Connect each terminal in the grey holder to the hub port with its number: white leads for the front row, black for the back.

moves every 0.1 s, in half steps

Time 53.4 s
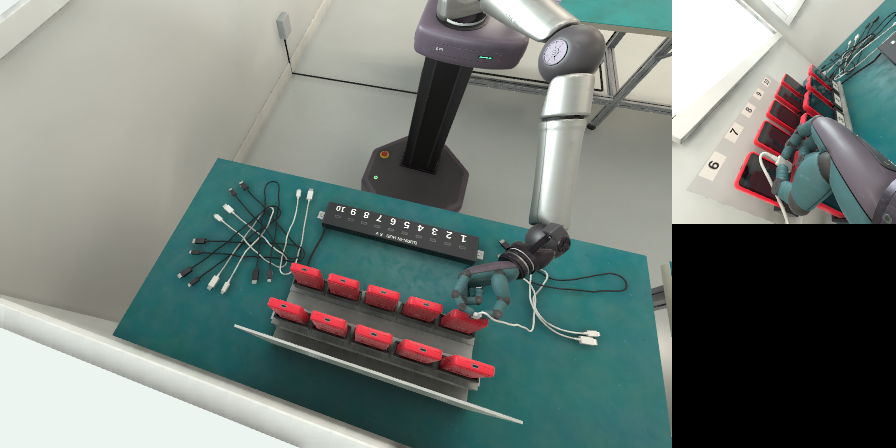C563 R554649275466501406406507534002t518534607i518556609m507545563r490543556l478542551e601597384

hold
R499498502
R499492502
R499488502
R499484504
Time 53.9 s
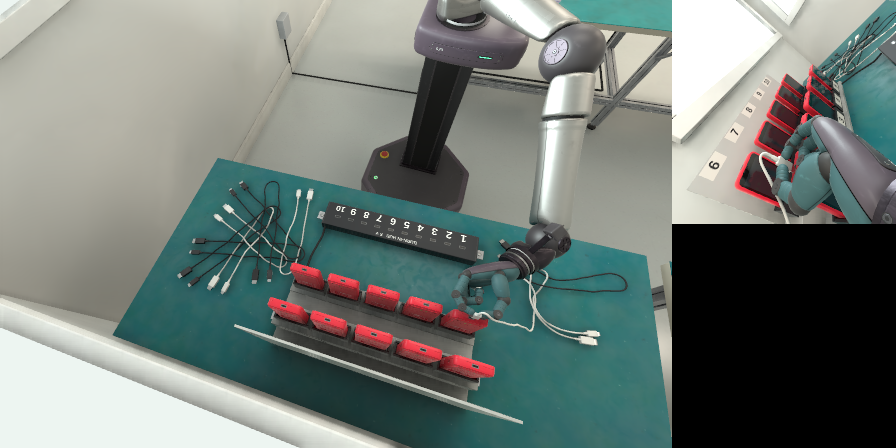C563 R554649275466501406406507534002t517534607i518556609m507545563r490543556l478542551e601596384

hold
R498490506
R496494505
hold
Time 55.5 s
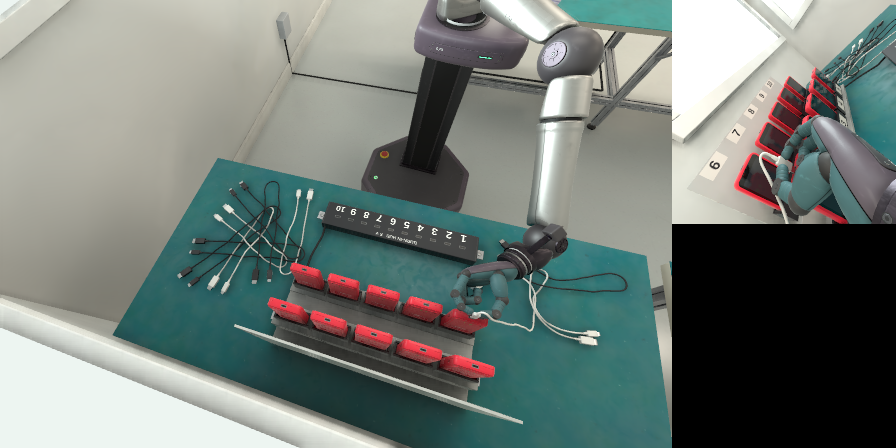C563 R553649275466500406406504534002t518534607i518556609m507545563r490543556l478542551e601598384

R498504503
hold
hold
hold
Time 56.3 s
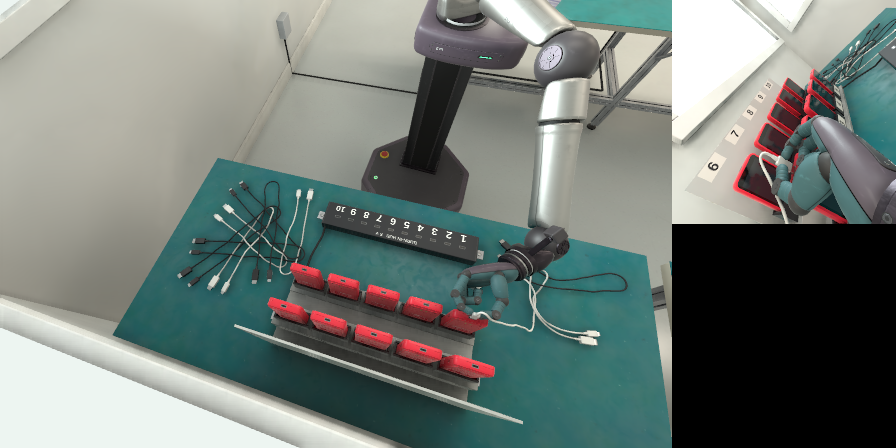C563 R553649275463500407407503537002t518534607i518556609m507545563r490543556l478542551e600599384

R502502504506502512500
R499502504502488511500
R498504506495482506500
R498504506491490496500
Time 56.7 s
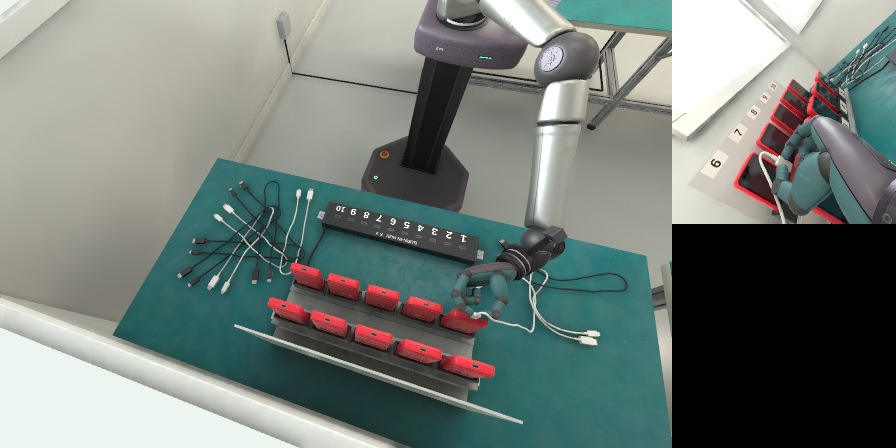C563 R554649275467499406406499533002t518534607i518556609m507545563r490543556l478542551e601600384

R498504506491506488500
R499504504499520484500
R499504502506526485500
R499502502513514489500
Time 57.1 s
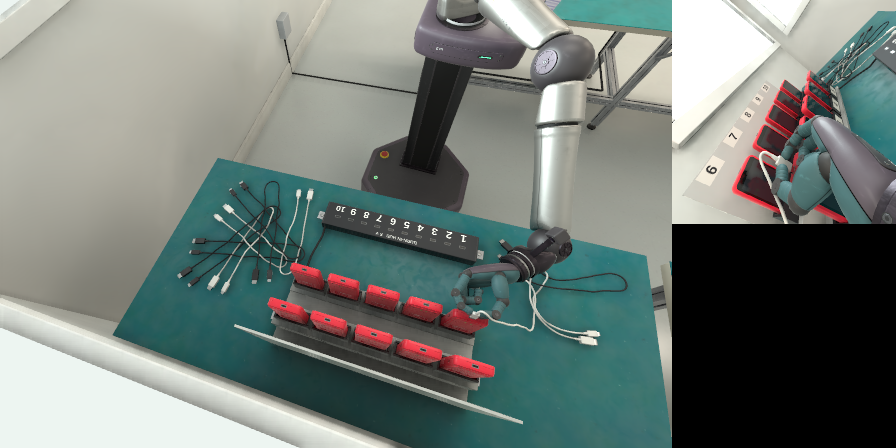C563 R553649275460500409409505540002t518534607i518556609m507545563r490543556l478542551e599601384

R497502500515496496500
R499502502515480503500
R500504503510474510500e524468508
R502504504502486514500
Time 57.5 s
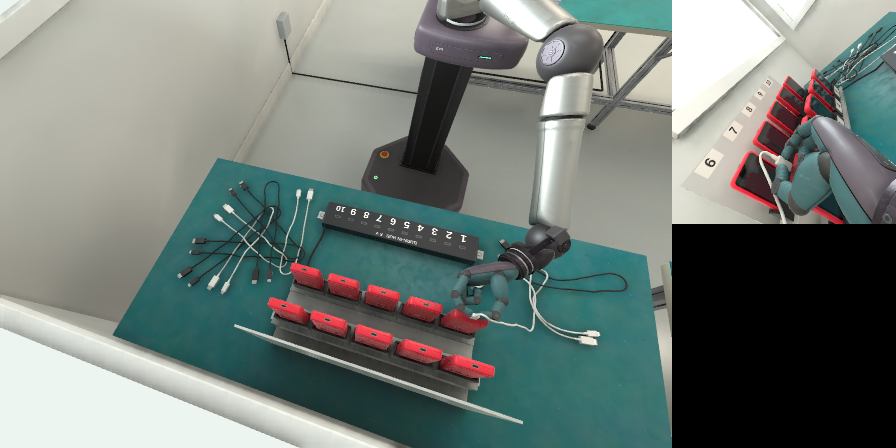C563 R553649275467506406406501533002t518534607i518556609m507545563r490543556l478542551e600596384

R504506505496502512500
R501506506494510505500
R501506506494510495500
hold
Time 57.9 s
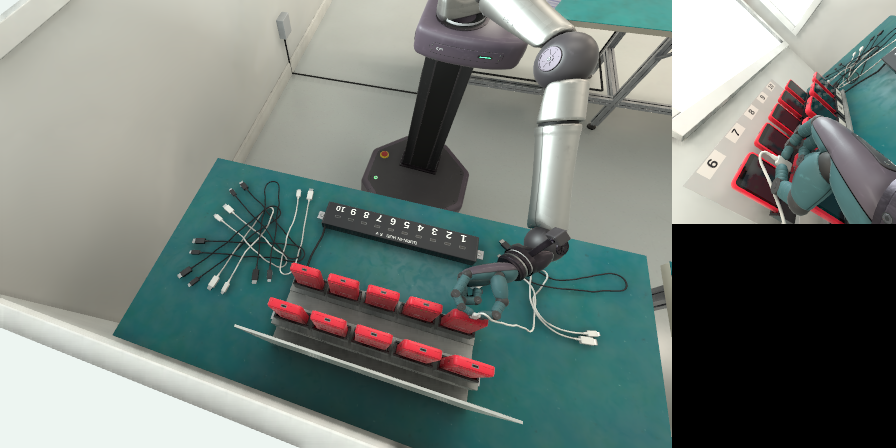C563 R553650275464502407407500536002t519534607i519556609m507545563r490543556l478542551e600600384

hold
hold
hold
R499504502514496498500
R498502499525490496500
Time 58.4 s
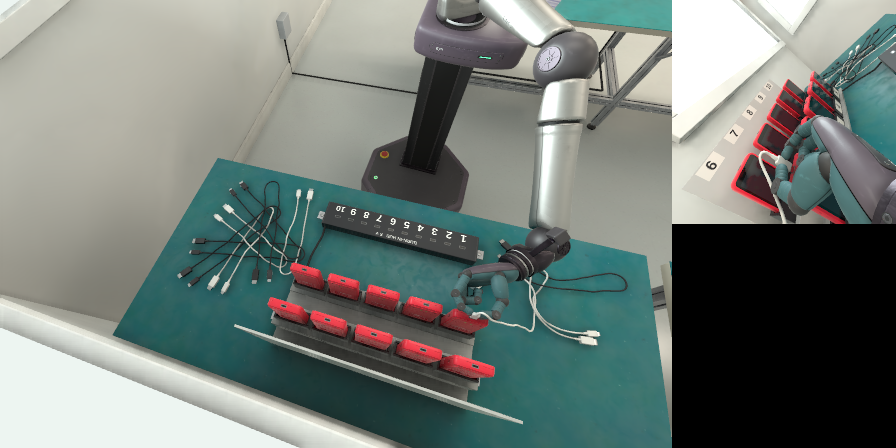C563 R553650275463503407407501537002t519534607i519556609m507545563r490543556l478542551e600599384

R498502499526480502500
R499504502516472509500
R500504503503478512500
R502506507493490512500
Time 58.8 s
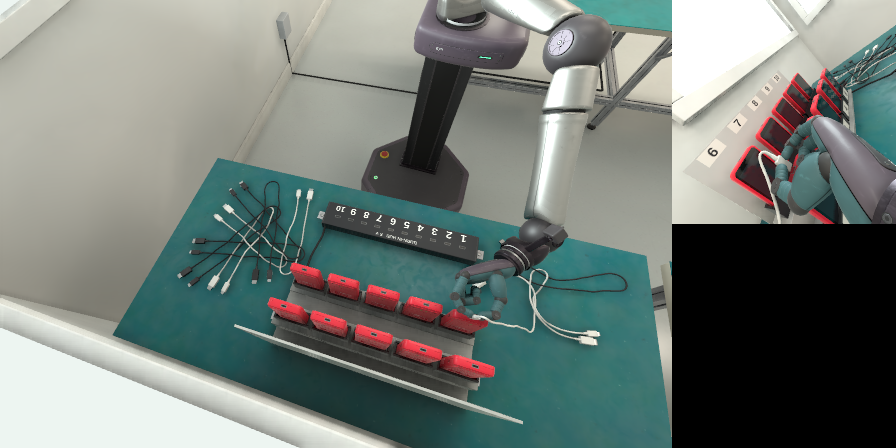C563 R554650275473511404404495526002t519534607i519556609m507545563r490543556l478542551e601593384

R504506505486512509500
R505506506482528504500
R504508505482536497500
R502508507484532491500
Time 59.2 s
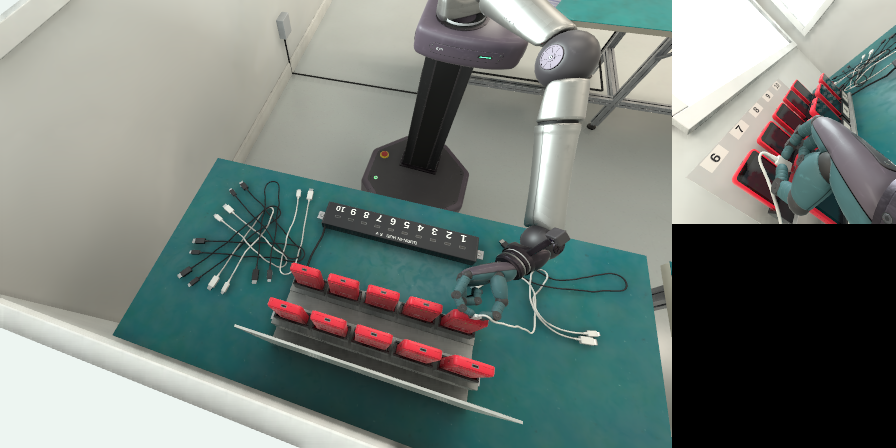C563 R554649275465503406407494535002t518534607i519556609m507545563r490543556l478542551e600601384

R498508506491516486500
R495506506496496482500e510478500
R494506505503476482500
R495504504509464484500
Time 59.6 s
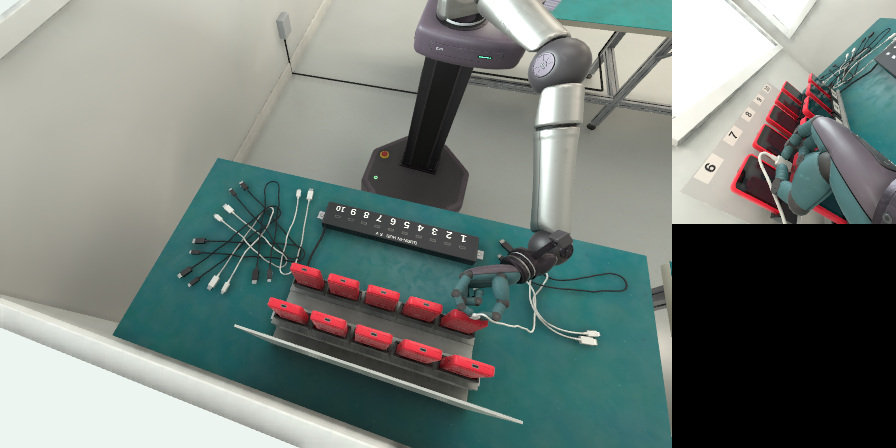C563 R553650275462502408408502538002t518534607i519556609m507545563r490543556l478542551e599601384

R495504504514466488500
R496504505518478493500
R500504503519498501500
R503504502516516509500
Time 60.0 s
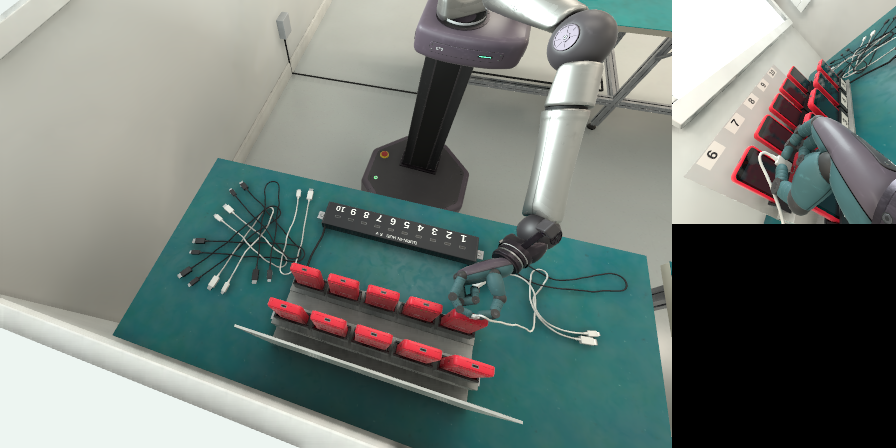C563 R553650275475510404403504526002t519534607i519556609m507545563r490543556l478542551e602591385

R503506502504520511500
R502508507493514510500
hold
hold
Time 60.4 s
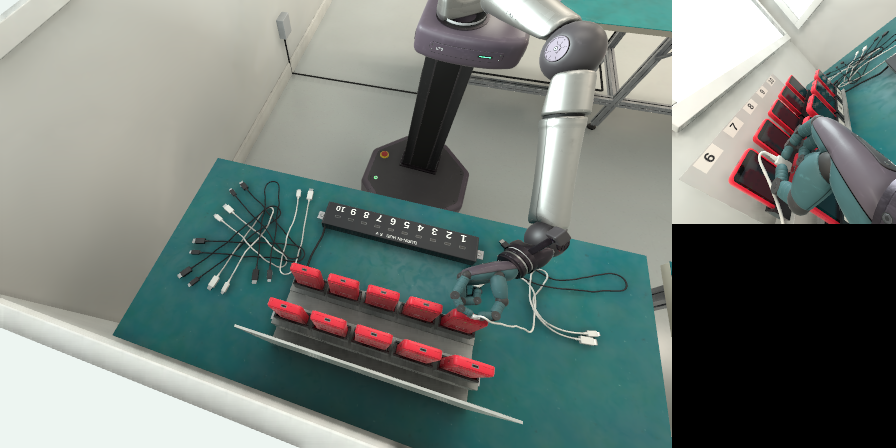C563 R553650275467509406406499533002t519534607i519556609m507545563r490543556l478542551e601596384

hold
R500506503
hold
hold
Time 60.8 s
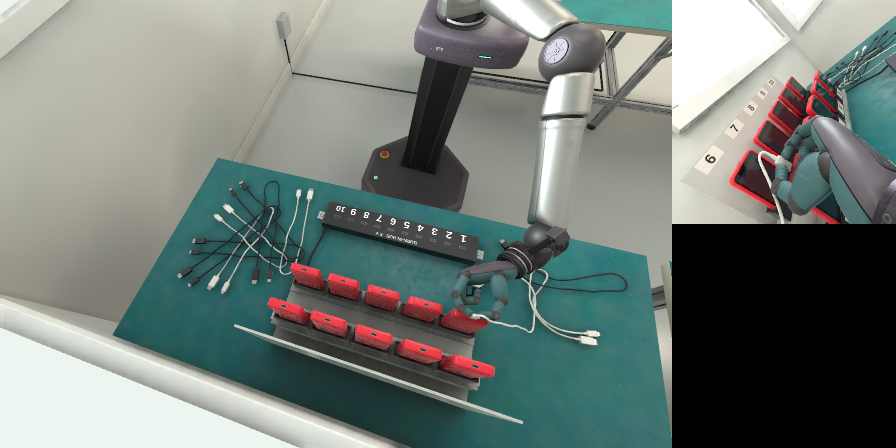C563 R553650275467508406406499533002t519534607i519556609m507545563r490543556l478542551e601597384

hold
R499506504498490499500
R499506504498480499500
R498506503501472498500
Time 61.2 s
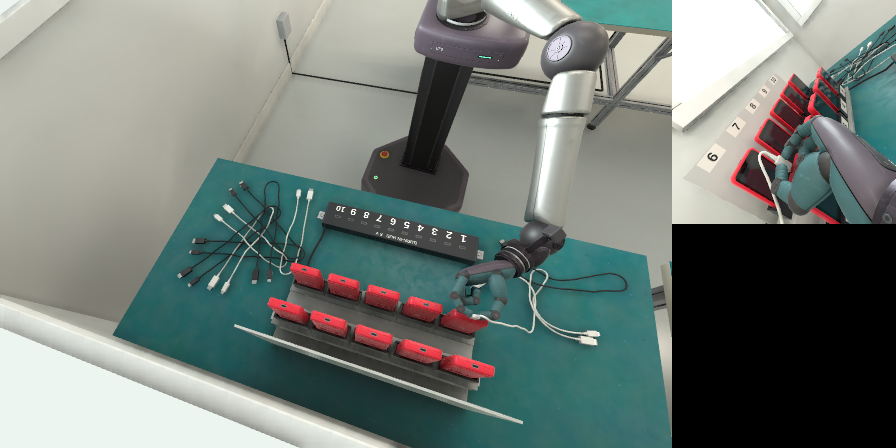C563 R553650275472507404404499528002t519534607i519556609m507545563r490543556l478542551e601596384

R498506503504470498500
R496506505501474496500
R498508506496482495500
R501508506492498494500
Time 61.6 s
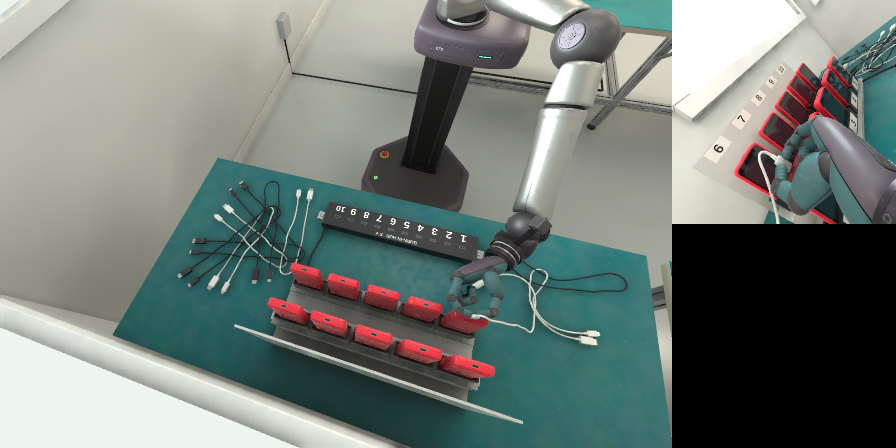C563 R553650275484507402401501516002t519534607i519556609m507545563r490543556l478542551e604591385

R504508505491514498500
R505508504494528501500
R505508504498536506500
R505506504502540507500
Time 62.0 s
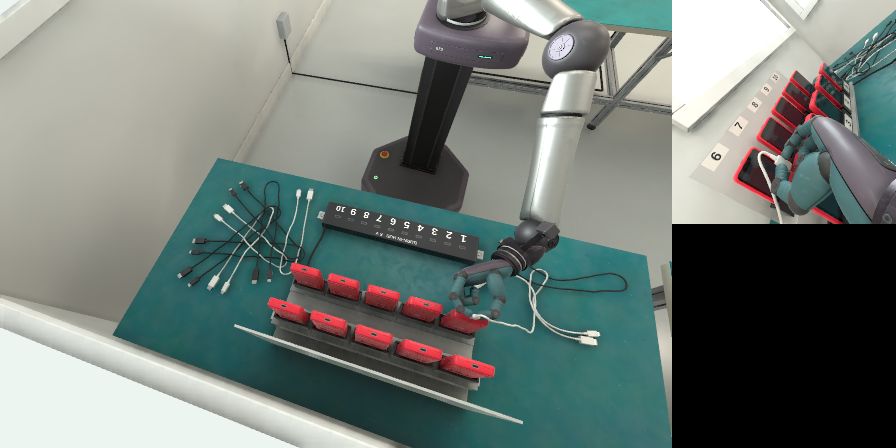C563 R553650275471503404404500529002t519534607i519556609m507545563r490543556l478542551e602596385

R505506504507540508500
R506506502509540504500
R503506502512538501500
R502506504507522498500
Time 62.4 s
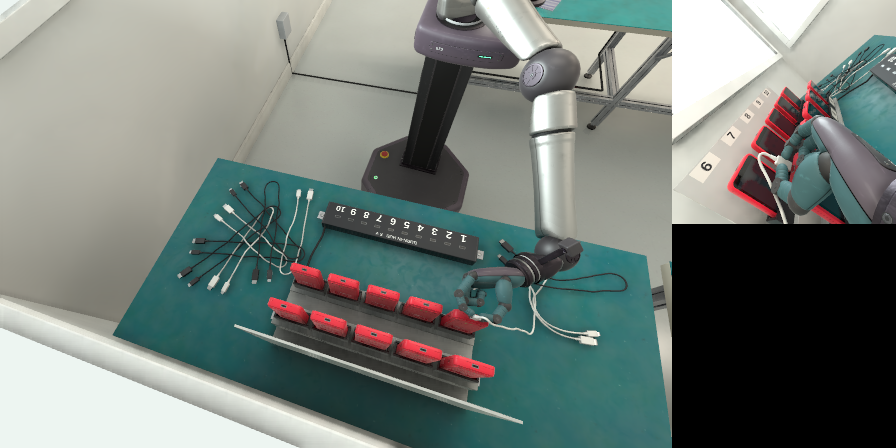C563 R554650275453506412412496547002t518534607i519557610m507545563r490543556l478542551e597607384

R498508506502502494500
R497508508498484493500
R497508508495474494500e536428504
R497506508496474495500
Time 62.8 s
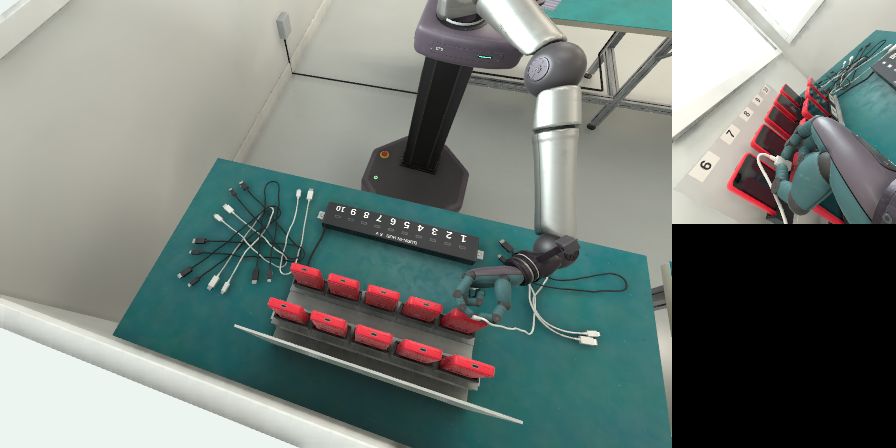C563 R553650275459506409409498541002t518534607i519557610m507545563r490543556l478542551e598604384

R497506508498478496500
R497506508500486497500
R498506506
R499506504501496498500
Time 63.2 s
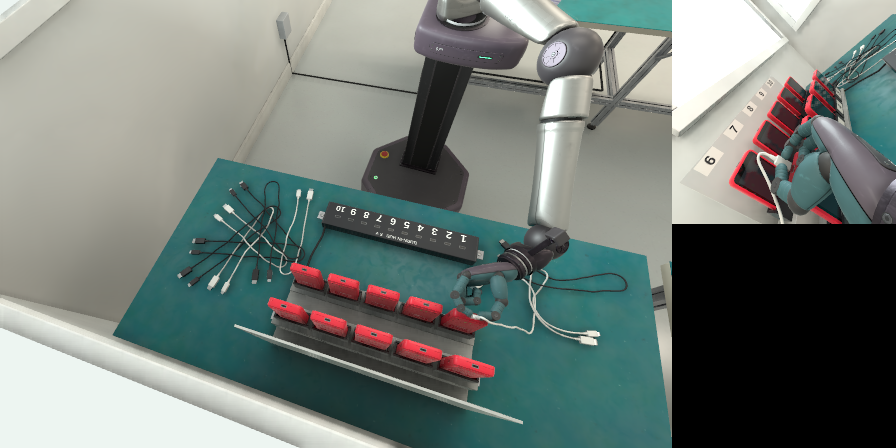C563 R553650275466506406406500534002t519534607i519556609m507545563r490543556l478542551e601598384

hold
hold
hold
R501502506497500500500
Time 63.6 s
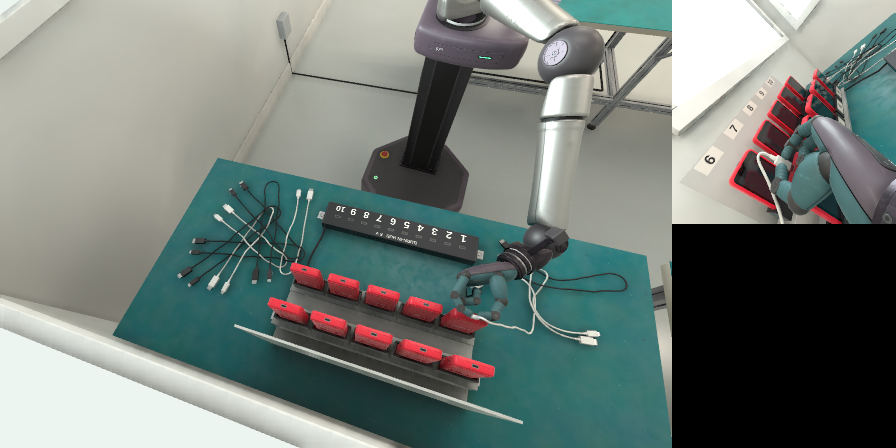C563 R553650275466506406406500534002t519534607i518556609m507545563r490543556l478542551e601598384

R501500506493500500500
hold
R501498506491500498500
R500498507
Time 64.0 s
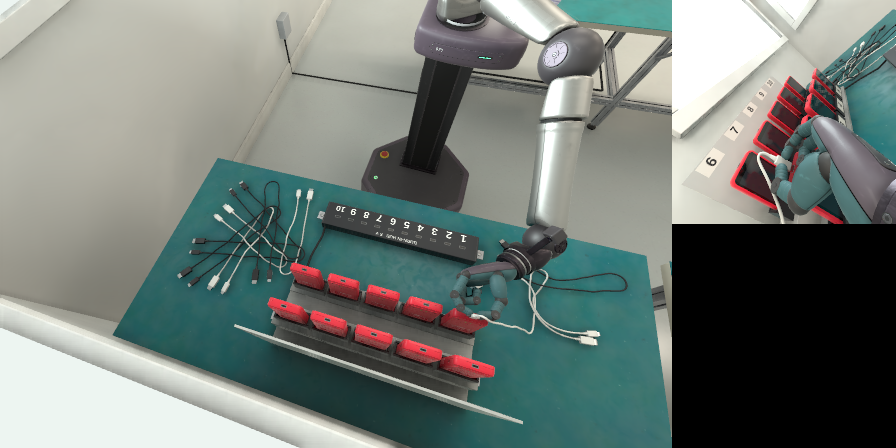C563 R553650275466503406406501534002t519534607i518556610m507545563r490543556l478542551e601598384

hold
R498498506497506500500
R498498506500508500500
R498500506500498500500
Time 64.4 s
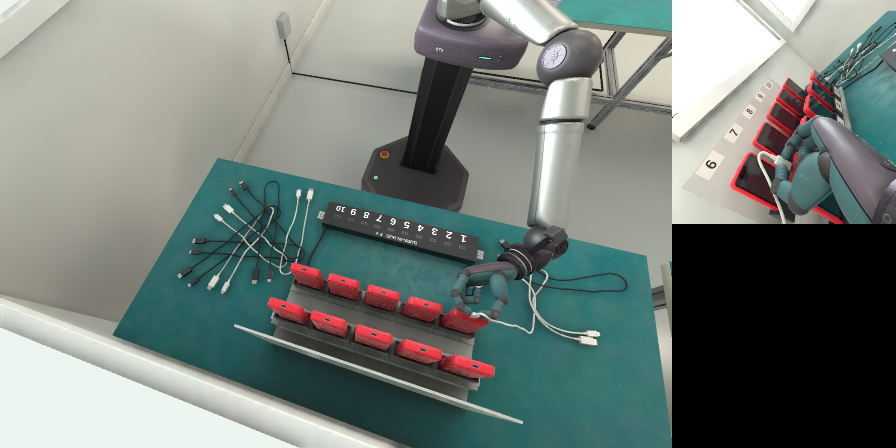C563 R553650276464502407407502536002t519534607i518556610m507545563r490543556l478542551e601599384

R496500505500486500500
R498500503500488500500
R499502502500498500500
R500502503
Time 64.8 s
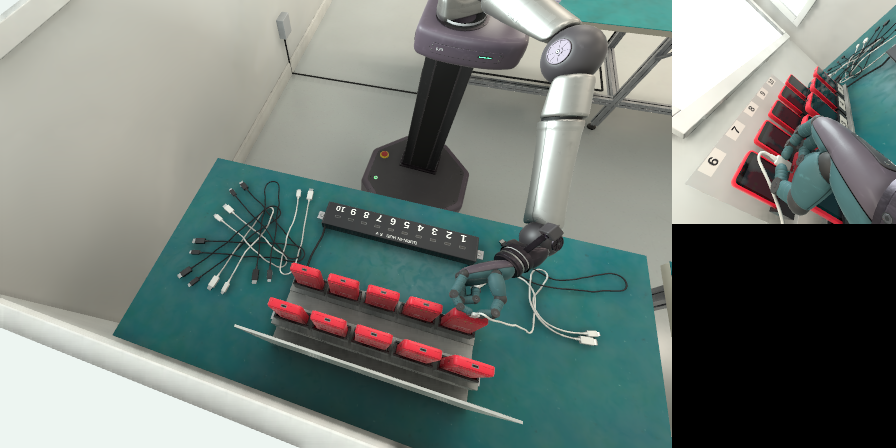C563 R553650276468502405405502532002t519534607i518556609m507545563r490543556l478542551e602597385

R500504503500506500500
hold
hold
hold
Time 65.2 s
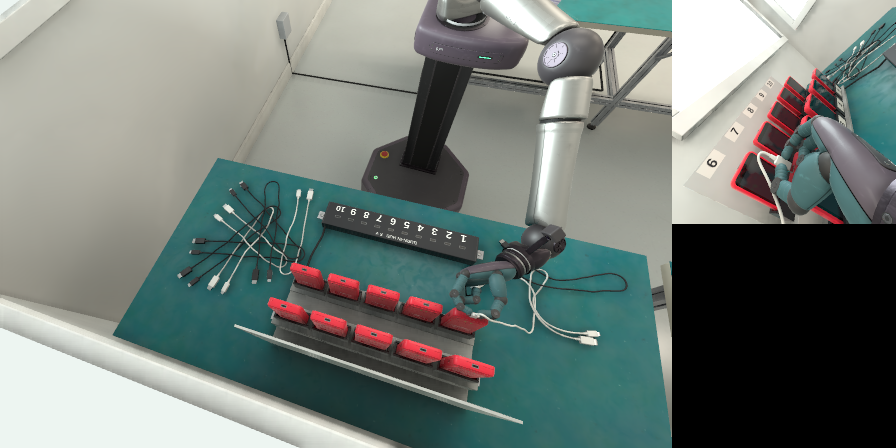C563 R553650276466502406406502534002t519534607i518556609m507545563r490543556l478542551e601599384

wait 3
R500504503501500506500
R500506503503498510500
R500506503497492510500
R499508504492486504500
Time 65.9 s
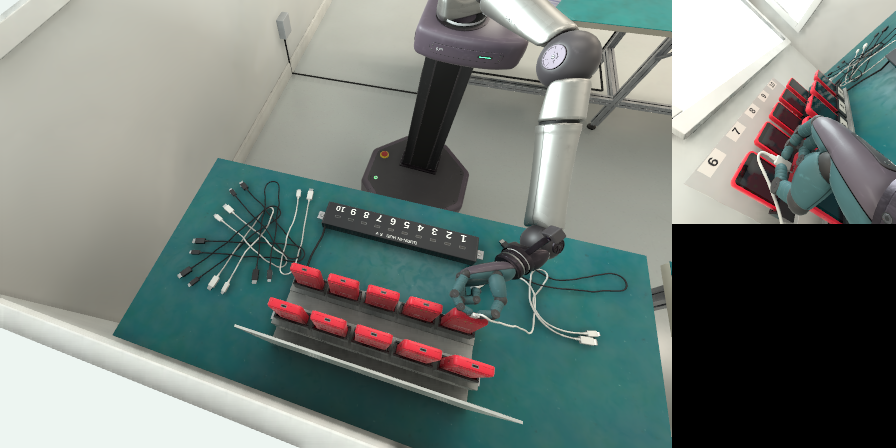C563 R553650276467501406406498533002t519534607i518556609m507545563r490543556l478542551e602600384

R498508506489494494500
R498508506491506486500
R499508504497516480500
R499506502506520482500
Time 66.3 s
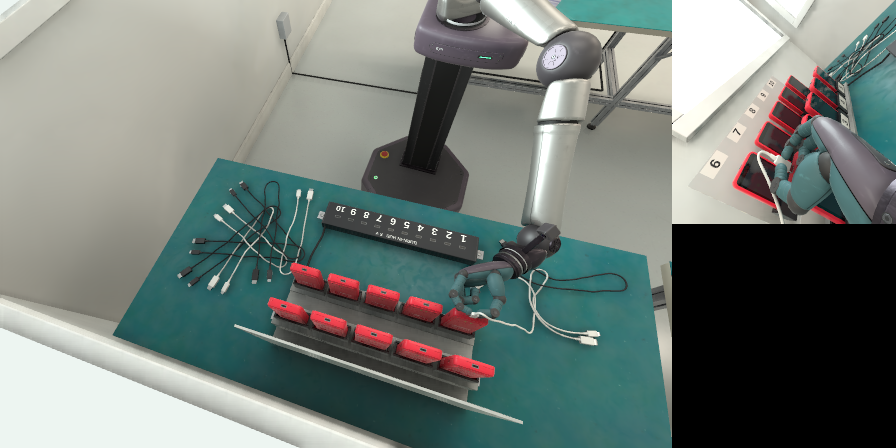C563 R553650276467498406406503533002t520534607i518556609m507545563r490543556l478542551e601600384

R499506502514510488500
R500506500518496496500
R500506500516484505500e518474503
R500506503513480512500
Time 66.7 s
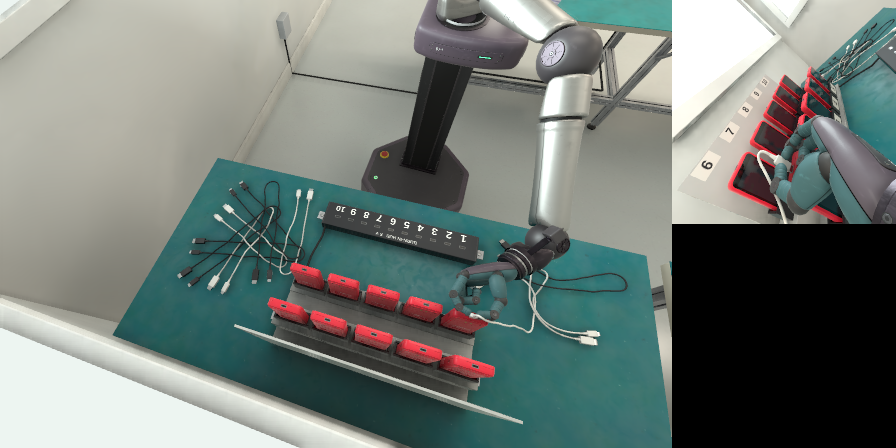C563 R553650275466506406406505535002t520534607i518556609m507545563r490543556l478542551e600597384

R503508502503490517500
R504508505495502516500
R504508505491508506500
R501508506491508496500
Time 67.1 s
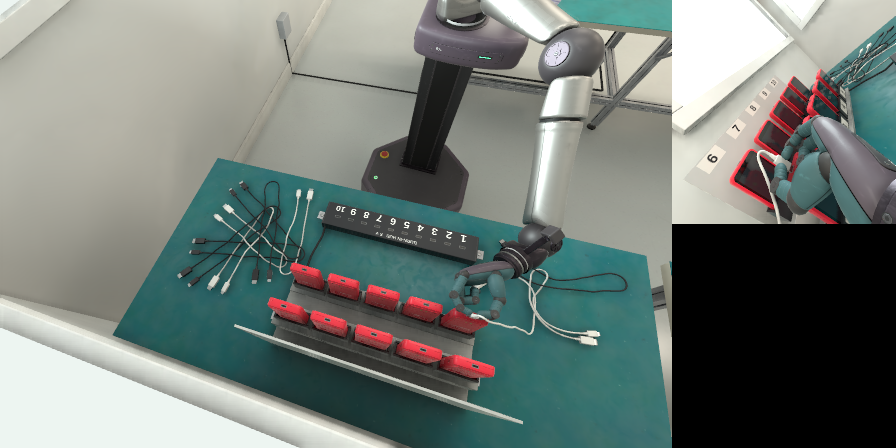C563 R553650275468503405405497532002t520534607i518556609m507545563r490543556l478542551e602599385

R501508506494504491500
hold
hold
hold
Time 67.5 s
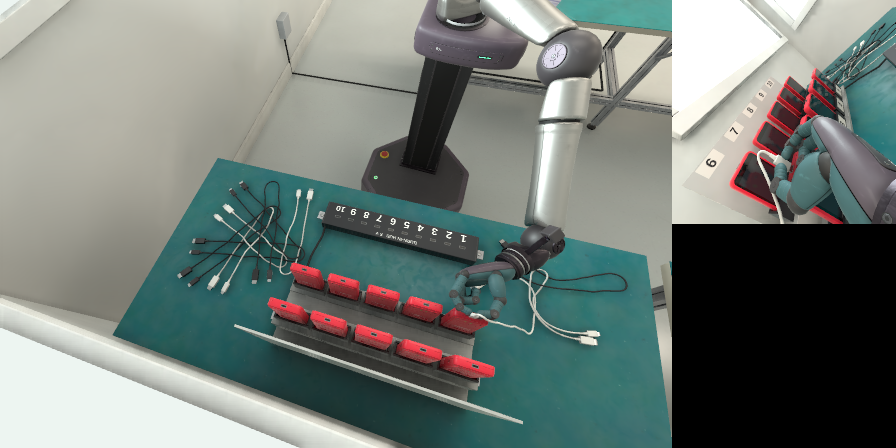C563 R553650276466502406406501534002t520534607i518556609m507545563r490543556l478542551e602599384

R502508504500494503500t499520487
R503508502502488507500
R503508502504482508500
R502508504505476506500
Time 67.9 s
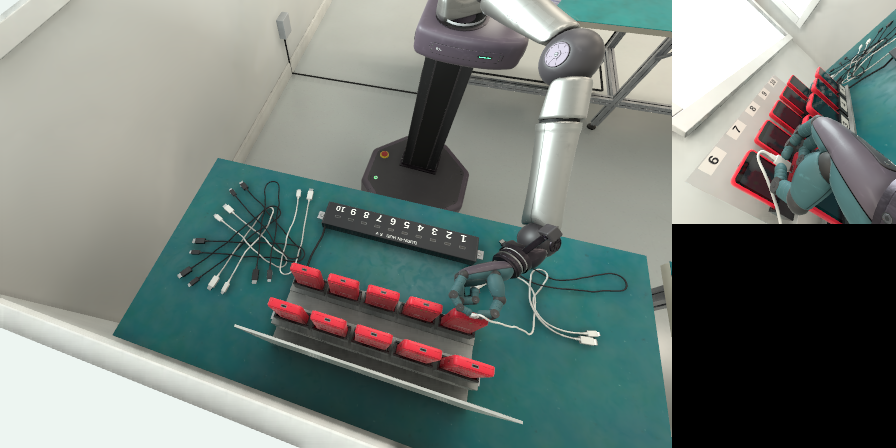C563 R553650275470502404404499530002t520534607i518556609m507545563r490543556l478542551e603599385

R500508503508474503500
R500508503507476500500
R502508501504488498500
R502508504497502498500
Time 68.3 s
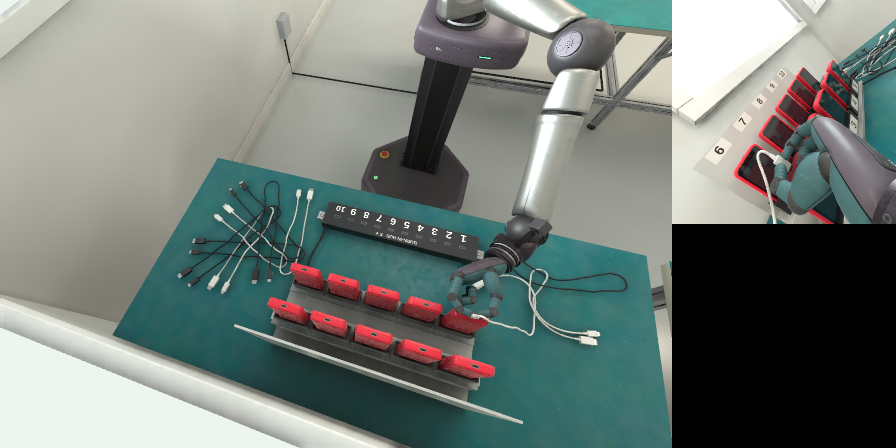C563 R553650275481504402402497518002t520534608i519556609m507545563r490543556l478542551e605595386

R505510504491514498500
R504510505488518499500
R504510505496512499500
R504510505502504497500
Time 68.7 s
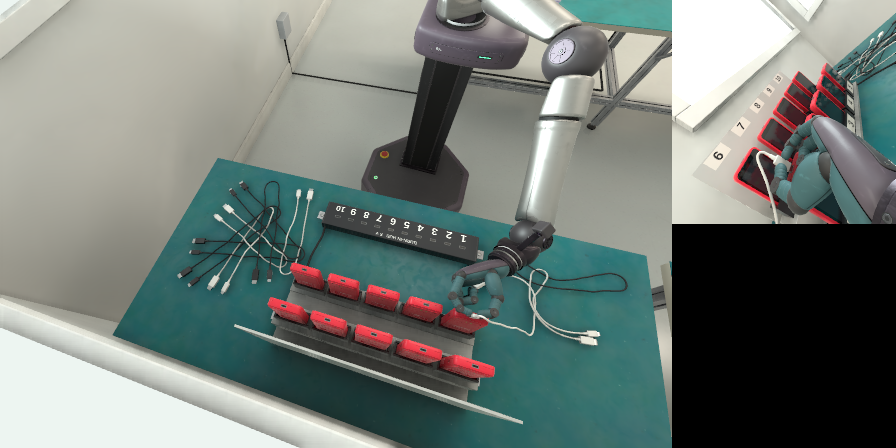C563 R553650275475500403403498525002t520534608i519556609m507545563r490543556l478542551e603599385

hold
hold
hold
hold
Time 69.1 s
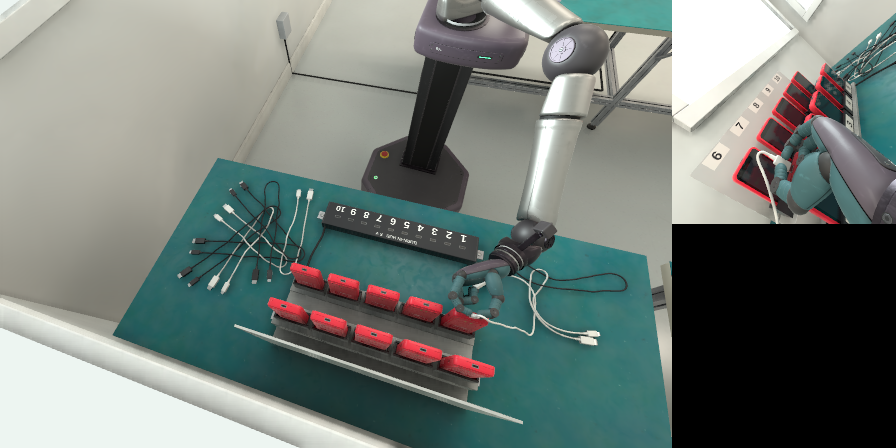C563 R553650275475502403403498525002t520534608i519556609m507545563r490543556l478542551e603597385

R502506504501498498500
R502502504501496496500t498519488i504482488
R500500503499492494500t498518488
R500498503499490494500i503483489
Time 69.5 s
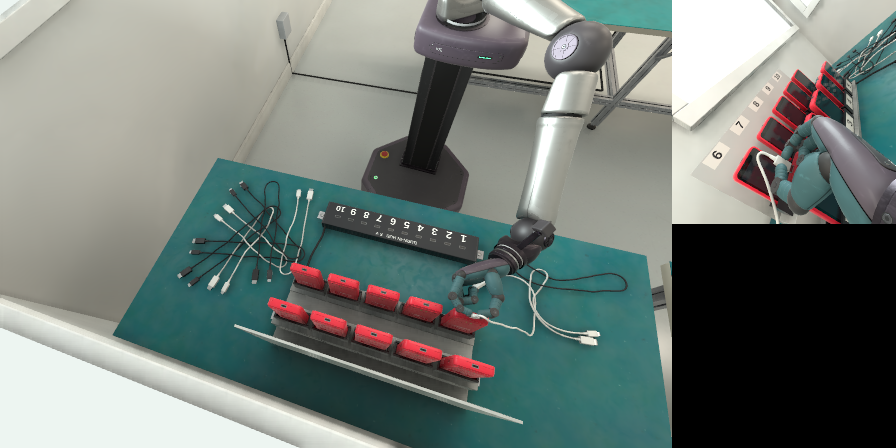C563 R554650275477502403403500523002t519534608i518556609m507545563r490543556l478542551e604596385

R500498503498486496500t499517489
R500498503500484497500t499517489e517490507
R498498503500484497500i503483489
R496498505501486498500
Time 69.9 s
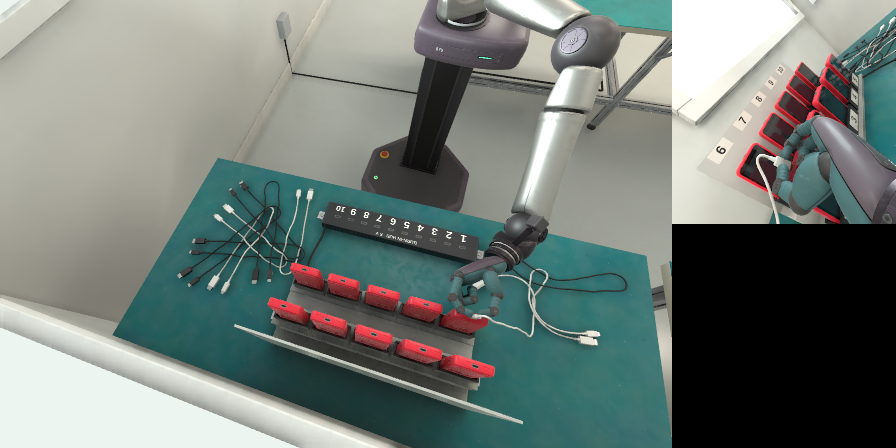C563 R554650275485502401401502516002t517534607i519557610m507545563r490543556l478542551e606594386

R496500505501492498500
R499504504501500498500
hold
R499506502500504500500
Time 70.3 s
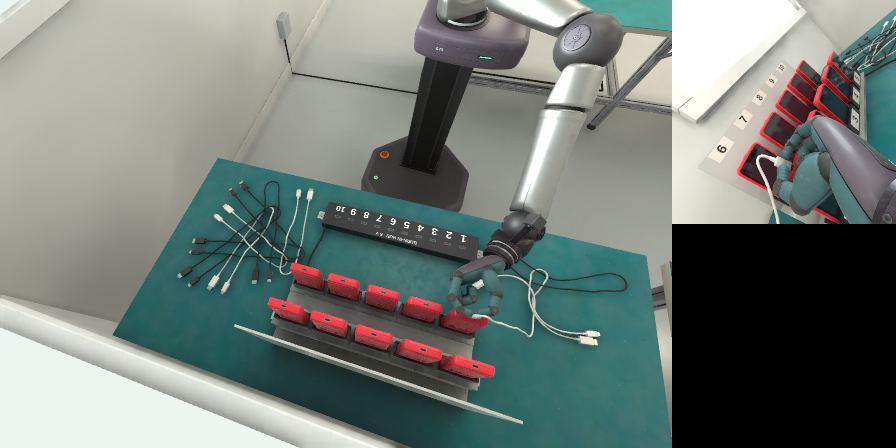C563 R554650275486503401401502514002t516534607i518557610m507545563r490543556l478542551e607593386

hold
hold
Rt502516490
hold
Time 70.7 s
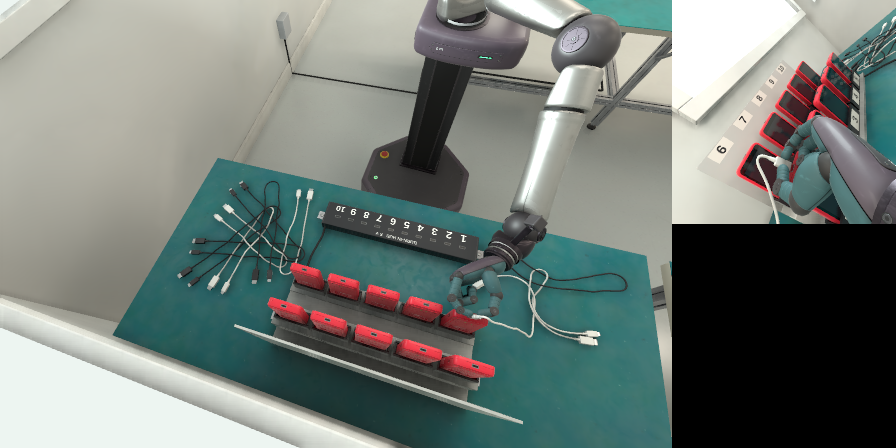C563 R554650275485502401401502515002t517534607i518556610m507545563r490543556l478542551e606594386

hold
R499504504499504494500
R498506506497506488500
R498506506495506484500
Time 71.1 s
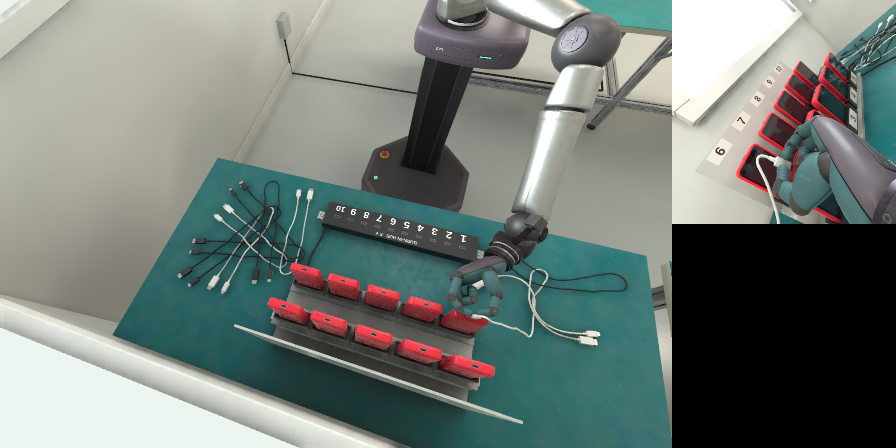C563 R554650275483502401402505517002t517534607i518556610m507545563r490543556l478542551e606594386

R496506505494506481500
R496506505497506483500
R498506503502508487500
R499506502508502496500
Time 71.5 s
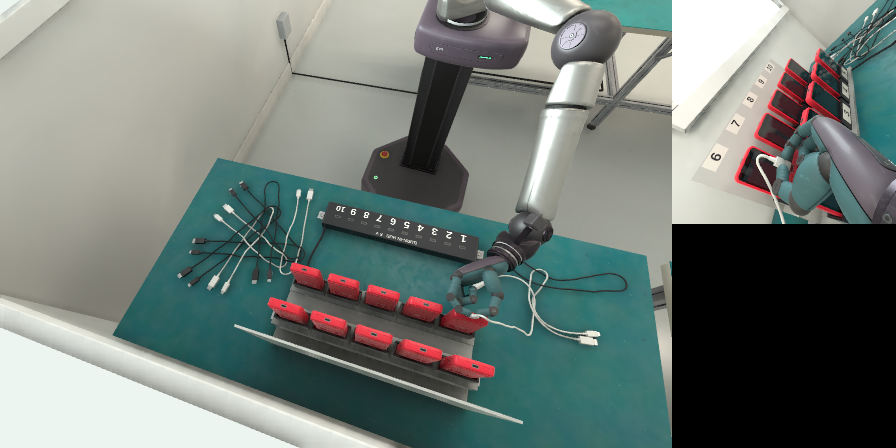C563 R553650275480502402403513520002t517534607i518556610m507545563r490543556l478542551e605592386

R499506502509494504500
R500508503503496512500
R502508507495500514500
R502510507488508509500i504484489
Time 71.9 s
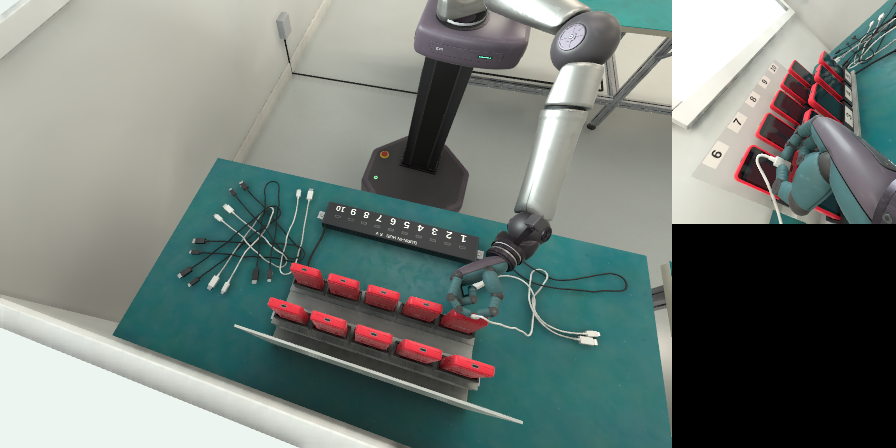C563 R553650275481502402402507519002t517534607i518556610m507545563r490543556l478542551e605592386

R501510506487510501500
R499508504494504495500
R498508503500496493500
hold
